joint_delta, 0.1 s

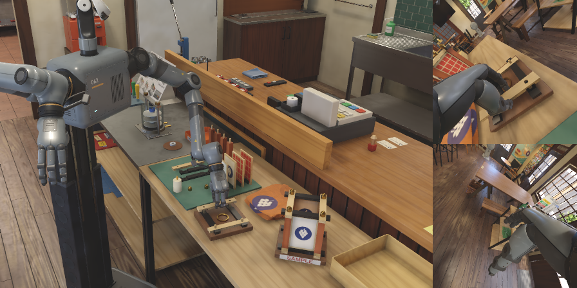R joints 74 133 -68 114 -94 72 -124, 417 -503 554, 0 -1 -100, 64 -77 0, 96, tips 17 -13 122, 29 106 123, 6 107 125, -18 107 121. L joints 29 60 -78 94 24 -15 38, 492 205 67, -1 -1 -100, -77 63 0, 19, tips 17 -29 123, 25 -65 125, 6 -64 125, -14 -43 56. Torso joints 889. Base. Camera 1273 -1203 1149, -44 78 -45, 87 50 2

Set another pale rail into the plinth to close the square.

L510497488490514511493485t501490497i500505499m500505498r500500500 B500500500
